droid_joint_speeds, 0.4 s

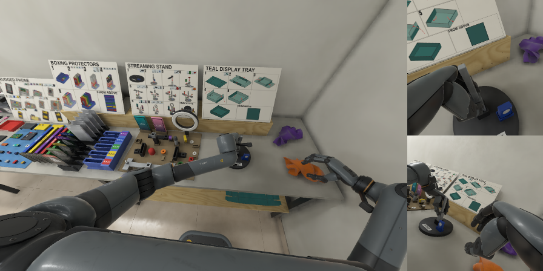R joints -11 14 41 113 84 -83 -43, 430 -404 182, 32 50 -81, 82 28 49, 36, tips 17 20 124, 26 73 125, 6 73 125, -15 73 121. L joints 37 11 -63 79 5 -55 84, 580 -135 90, 2 -36 -93, -100 -1 -2, 22, tips 17 -27 123, 25 -66 125, 6 -65 125, -14 -43 57. Torso joints 759. Head 6 50. Camera 127 8 710, 64 7 -77, 10 -99 0

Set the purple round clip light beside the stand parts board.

[0.00, 0.00, 0.00, 0.00, 0.00, 0.00, 0.00, 0.62, 0.000, 0.000, 0.000, 0.000, 0.000, 0.000, 0.000, 0.000, 0.000, 0.000, 0.000, 0.000, 0.09, 0.09, 0.08, 0.31, 0.15, -0.28, -0.06, 0.50, 0.000, 0.029, 0.000, 0.003, -0.030, 0.000, 0.000, -0.030, -0.002, 0.000, 0.003, 0.021, -0.001, 0.00, 0.00]
